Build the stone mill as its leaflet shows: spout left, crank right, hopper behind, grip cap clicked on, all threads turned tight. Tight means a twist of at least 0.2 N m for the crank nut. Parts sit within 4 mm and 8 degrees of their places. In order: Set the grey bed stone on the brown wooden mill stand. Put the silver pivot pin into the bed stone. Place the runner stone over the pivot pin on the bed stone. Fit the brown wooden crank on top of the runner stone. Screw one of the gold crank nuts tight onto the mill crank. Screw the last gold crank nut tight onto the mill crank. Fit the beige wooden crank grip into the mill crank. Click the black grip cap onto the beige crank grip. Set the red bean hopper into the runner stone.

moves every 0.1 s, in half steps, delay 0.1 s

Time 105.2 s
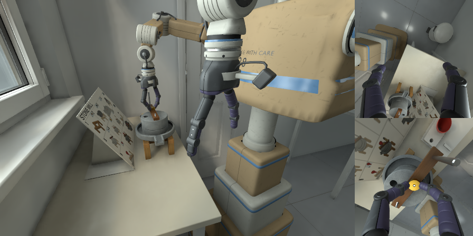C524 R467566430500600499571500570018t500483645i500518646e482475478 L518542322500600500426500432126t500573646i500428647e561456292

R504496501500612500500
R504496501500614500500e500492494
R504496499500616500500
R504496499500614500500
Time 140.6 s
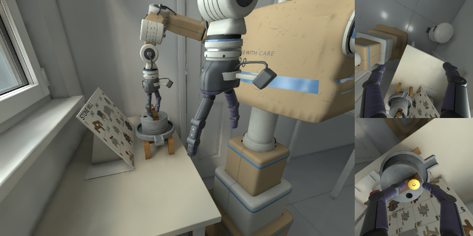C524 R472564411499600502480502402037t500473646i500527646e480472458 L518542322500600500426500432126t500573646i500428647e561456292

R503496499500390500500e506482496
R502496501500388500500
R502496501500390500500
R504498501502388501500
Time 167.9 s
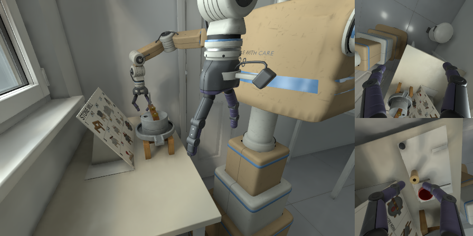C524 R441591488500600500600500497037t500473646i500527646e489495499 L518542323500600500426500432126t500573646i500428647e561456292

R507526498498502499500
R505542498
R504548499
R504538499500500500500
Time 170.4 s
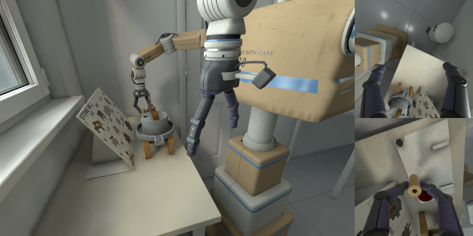C524 R443588485499600499600501496020t500482646i500519646e490494500 L518542323500600500426500432126t500573646i500428647e561456292

R528392452501498498500
R532394446501496498500e502442494
R534396440e499432485
R535396436501498496500e499428478
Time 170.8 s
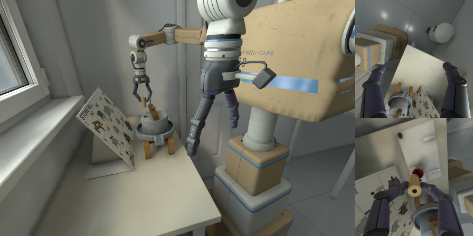C524 R447569475499600500600501498020t500482646i500519646e492486502 L518542323500600500426500432126t500573646i500428647e561456292

R539400433501496496500e499422468
R539400431e503418463
R539404431501498498500e506420460
R540408429499498497500e508424454
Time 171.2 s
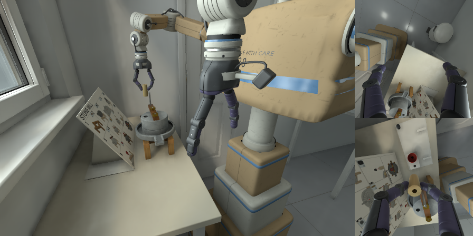C524 R455548461499600500600501501020t500482646i500519646e493470498 L518542322500600500426500432126t500573646i500428647e561456292

R539424433499496497500e508434454
R533450444e504456459
R523480459501498498500
R514506479
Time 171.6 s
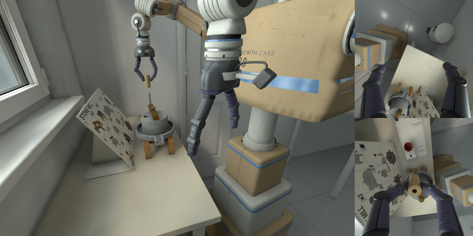C524 R461535449499600500600501503020t500482646i500519646e495457491 L518542322500600500426500432126t500573646i500428647e561456292

R507516492
hold
R503500499498500499500
R504496499
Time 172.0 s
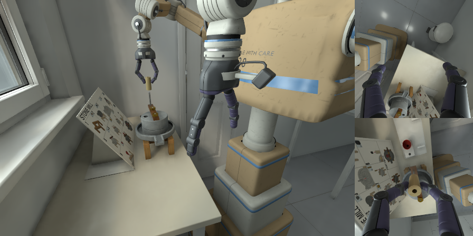C524 R462538447500600500600500503020t500482646i500519646e494457489 L518542323500600500426500432126t500573646i500428647e561456292

R504496499
R502498501
R501504503501500498500
R501510503499500497500
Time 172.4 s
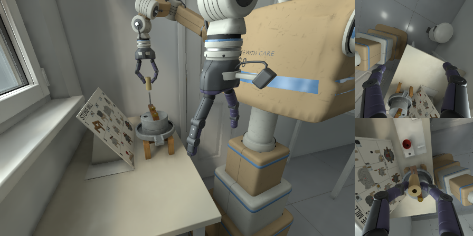C524 R462538447501600500600499503020t500482646i500519646e494457489 L518542322500600500426500432126t500573646i500428647e561456292

R502512501
R502512501498500499500
R503510499
R504506499
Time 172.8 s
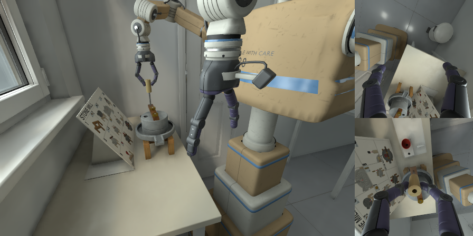C524 R462541448502600499600498503020t500482646i500519646e493459490 L518542323500600500426500432126t500573646i500428647e561456292

R504502499
hold
hold
R504510499
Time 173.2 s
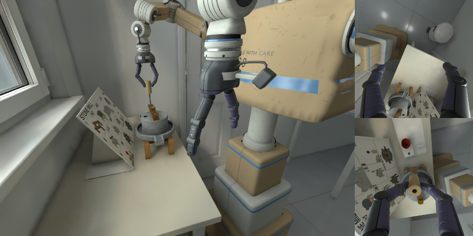C524 R462542448502600498600498503020t500482646i500519646e493460490 L518542322500600500426500432126t500573646i500428647e561456292

R504526499
R503538499
R503544499
R504546499
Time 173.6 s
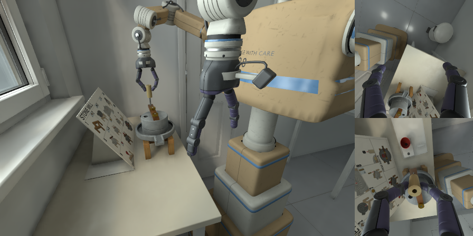C524 R462550448502600499600498503020t500482646i500519646e491464490 L518542323500600500426500432126t500573646i500428647e561456292

R504544499
R504532499
R504520499
R503508499
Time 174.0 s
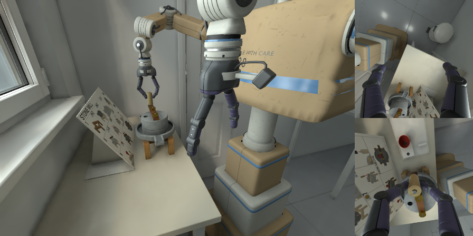C524 R462558448502600499600498503020t500482646i500519646e489468490 L518542323500600500426500432126t500573646i500428647e561456292

R503500499500500500500
hold
hold
R508496501
R514496503
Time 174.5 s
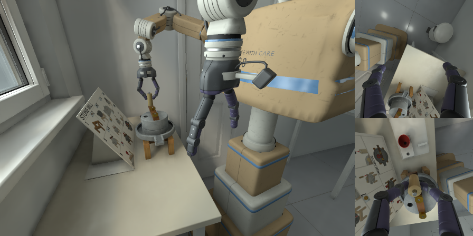C524 R462559448502600499600498503020t500482646i500519646e489468490 L518542322500600500426500432126t500573646i500428647e561456292

hold
hold
R506498500
hold
Rt500505498i500496499
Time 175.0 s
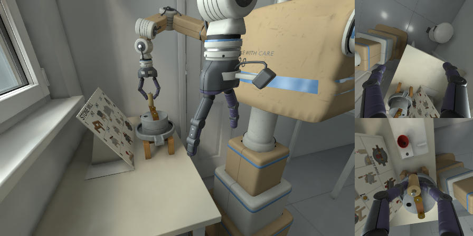C524 R463559448502600499600498503020t500481646i500518646e489468491 L518542322500600500426500432126t500573646i500428647e561456292

Rt500502500i500499500
Rt500499500i500501500
Rt500497500i500503500
Rt500495500i500506500
Rt500492499i500508500
hold
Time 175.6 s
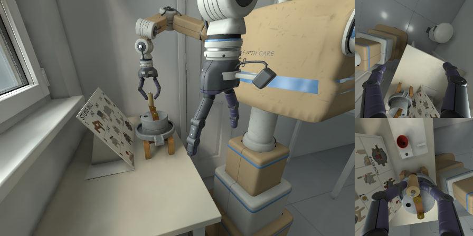C524 R463559448502600499600498503029t500477647i500522646e489469491 L518542323500600500426500432126t500573646i500428647e561456292

Rt500497499
R503494499
R503482499t500501500
R503466499
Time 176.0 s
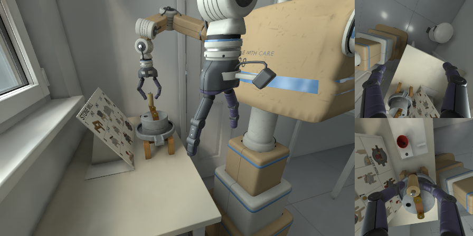C524 R463558448502600499600498503038t500472646i500527646e489468491 L518542322500600500426500432126t500573646i500428647e561456292

R504444499
R504428499
R503436499
R503456499
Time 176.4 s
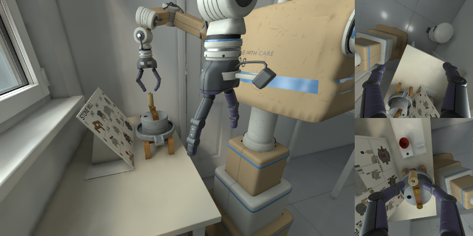C524 R463547448502600498600498503038t500473646i500527646e492464492 L518542323500600500426500432126t500573646i500428647e561456292

R503476499
hold
hold
hold
hold
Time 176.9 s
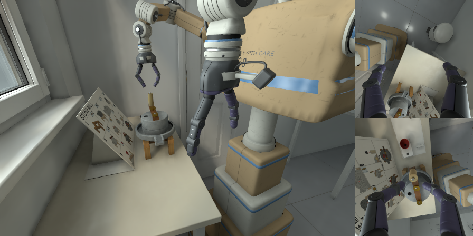C524 R463543448502600498600498503038t500473646i500527646e493462491 L518542323500600500426500432126t500573646i500428647e561456292

B500499500
B498491500
B496479501
B494469502
B494467501
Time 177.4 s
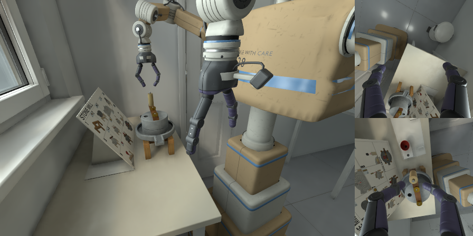C524 R462542453502600499600498503038t500473646i500527646e491462499 L517542327500600501427500432126t500573646i500428647e559456300

B495473501
B497485501
hold
hold
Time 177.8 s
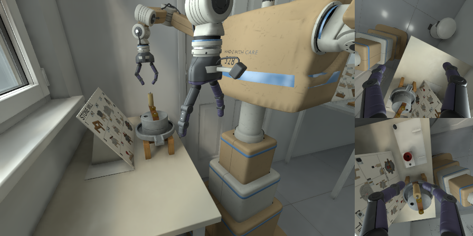C524 R459543464503600498600498503038t500473646i500527646e488461505 L514542338500600500427500432126t500573646i500428647e558456307

hold
hold
R498506512500506500500t500502500i500498500 L502496507
R495514513500516500500t500506499i500491498
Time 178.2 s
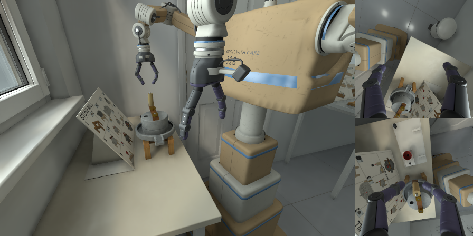C524 R459543463502600499600498503038t500473646i500527646e488462506 L514542337500600500427500432126t500573646i500428647e558456307

R490528522500530500500t500502500i500498500
R483542536502544501500t500509498i500487497
R474556550502558501500t500498501i500503501
R468568559502568501500t500498501i500503501
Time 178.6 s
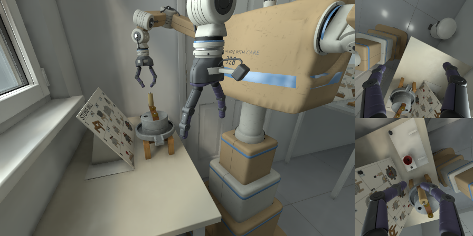C524 R456549468503600499598497482028t500477645i500521645e488466509 L515542337500600500427500432126t500573646i500428647e558456307

R466574564502574501500
R466574564501576503500
R466574564503576503500
R466576566503576503500e493556508
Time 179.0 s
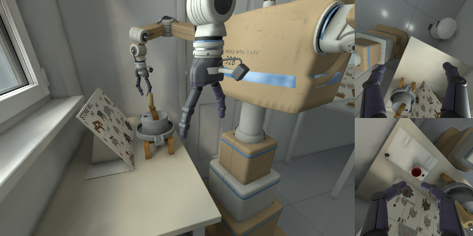C524 R447568483502600498570497429032t500475646i500524646e486479514 L514542337500600500427500432126t500573646i500428647e558456307

R465574564501576503500e492562506
R465574564501576503500e489562496
R466574564501576503500
R467572563501574503500
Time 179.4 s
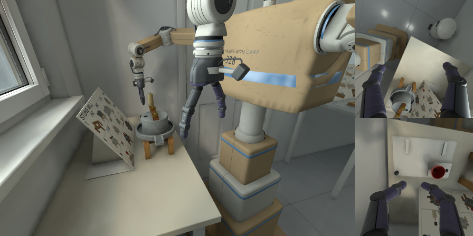C524 R440583496502600499528499404032t500475646i500524646e485489514 L514542337500600500427500432126t500573646i500428647e558456307

R470564555501566503500
R476550543501554503500
R484532528501536503500
R490518516501522503500
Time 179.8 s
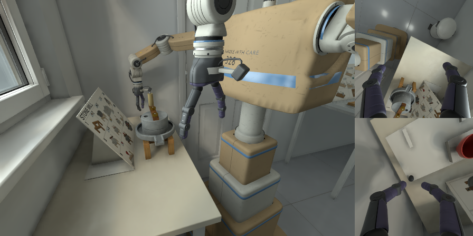C524 R434597508501600499480499402032t500475646i500524646e482499508 L514542337500600500427500432126t500573646i500428647e558456307

R496506505
R503500499501502503500
hold
hold
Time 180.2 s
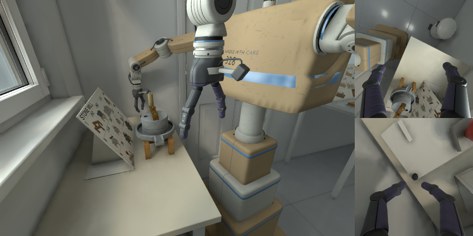C524 R432600510500600500471500404032t500475646i500524646e481503506 L515542337500600500427500432126t500573646i500428647e558456307

R503506497
R504520495
R505534493
R504538495
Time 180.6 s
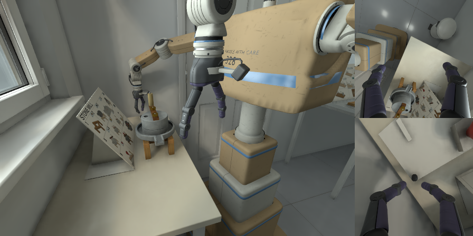C524 R432602510500600500471500404032t500475646i500524646e480504505 L515542337500600500427500432126t500573646i500428647e558456307

R505532498
R504520499
R504508499
hold
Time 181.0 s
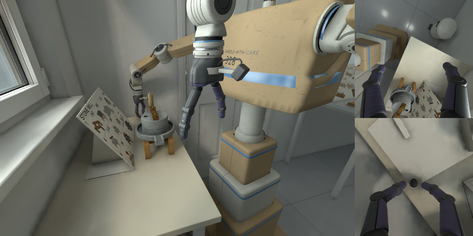C524 R432610509500600500471500404032t500475646i500524646e480510501 L514542337500600500427500432126t500573646i500428647e558456307

hold
Rt500505500i500496500
hold
R505496498t500505500i500496500
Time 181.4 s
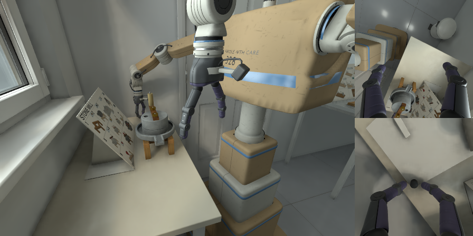C524 R432610509500600500471500404026t500479646i500522646e480511500 L514542337500600500427500432126t500573646i500428647e558456307

Rt500505500i500496500
Rt500505500i500496500
Rt500505500i500496500
Rt500505500i500496500
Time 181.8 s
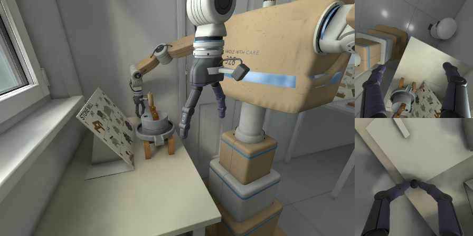C524 R432611509500600500471500404018t500484646i500518646e480511501 L514542337500600500427500432126t500573646i500428647e558456307

Rt500503500i500495500
Rt500503498i500495498
Rt500507497i500490496
R504494499t500510495i500486494
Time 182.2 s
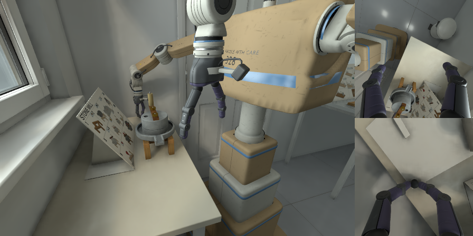C524 R432610509500600500471500404015t500485646i500517647e480511501 L515542337500600500427500432126t500573646i500428647e558456307

R505482498
R506466496t500510496i500486495
R513448488500490500500
R517432476500478500500
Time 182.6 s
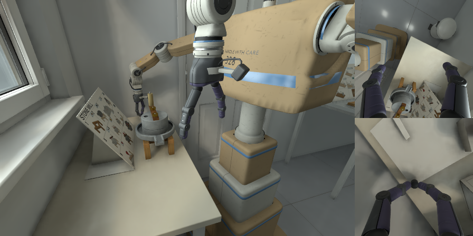C524 R433605508500600500473500404013t500487646i500516646e481505505 L514542337500600500427500432126t500573646i500428647e558456307

R526420458500460500500
R533414442500444500500e512438532
R540412429500432500500e511440523
R541416426501428498500
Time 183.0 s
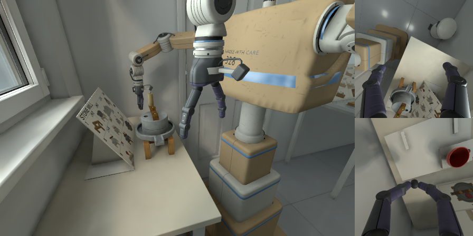C524 R437590499499600500505500400013t500487646i500516646e484495512 L515542337500600500427500432126t500573646i500428647e558456307

R542418424501426498500
R543420422501424498500
R543422422501424498500
R543424422501424496500e489452471
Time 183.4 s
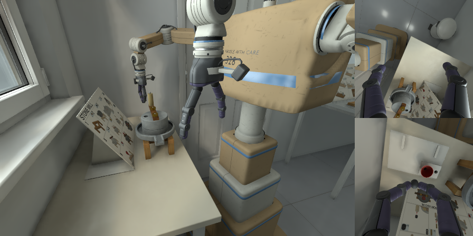C524 R446571481498600500562501421013t500487646i500516646e485484514 L514542337500600500427500432126t500573646i500428647e558456307

R543424420501424496500e488442462
R541424419501424498500e491434454
R543428422499424497500e494436451
R542430424499424496500e495440447
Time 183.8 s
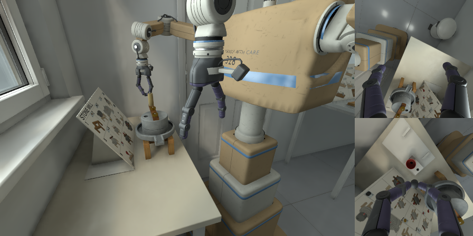C524 R455556464498600500594502466013t500487646i500516646e484471507 L515542337500600500427500432126t500573646i500428647e558456307

R539436427501430498500e500440447
R536444434501438498500e502446448
R531458447501450498500
R523474459499462497500
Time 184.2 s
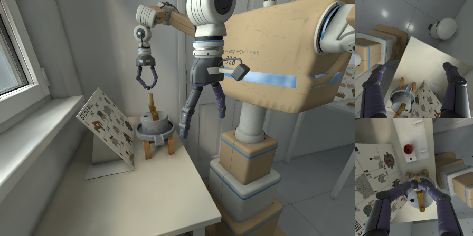C524 R461545452499600500600501508013t500487646i500516646e485462499 L515542337500600500427500432126t500573646i500428647e558456307

R514496478499478497500
R507508492
R503508499500498500500
R503500499
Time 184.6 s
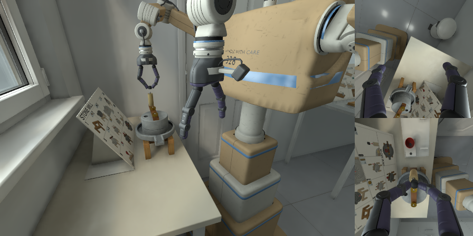C524 R463545448500600500598500522013t500487646i500516646e484460495 L515542337500600500427500432126t500573646i500428647e558456307

hold
hold
R503504499
R501510498
R501512498501500498500
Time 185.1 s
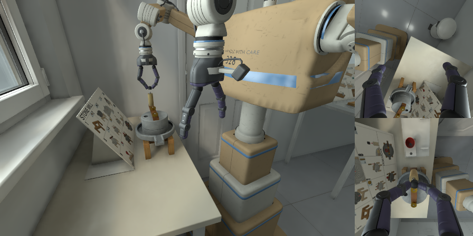C524 R463545448500600500598500522013t500487646i500516646e484460495 L515542337500600500427500432126t500573646i500428647e558456307

R501512498
R503512499
R504510499
hold
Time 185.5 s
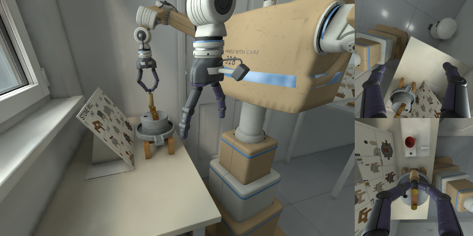C524 R462549447501600500598499522013t500487646i500516646e483462494 L514542337500600500427500432126t500573646i500428647e558456307

hold
hold
Rt500516493i500476488
Rt500525487i500464478
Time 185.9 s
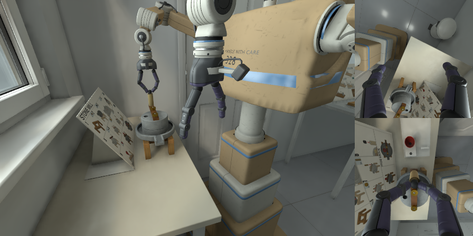C524 R462550447501600500598499522013t500487646i500516646e483462494 L515542337500600500427500432126t500573646i500428647e558456307

Rt500527485i500461476
R503498499
R503500499i500462477
R503502499
